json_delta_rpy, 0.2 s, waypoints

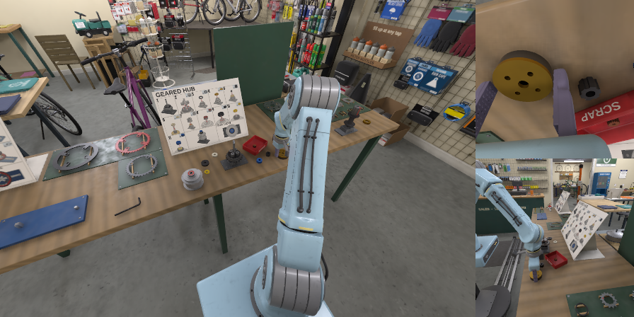R 527 -290 23, 0 1 -100, -1 100 1, 66. Camera 14 151 640, 65 -29 -71, -41 -91 0

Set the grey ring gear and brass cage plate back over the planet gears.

{"arm": {"position": {"x": 0.1, "y": -2.2, "z": 0.0}, "grip": 0.36}}
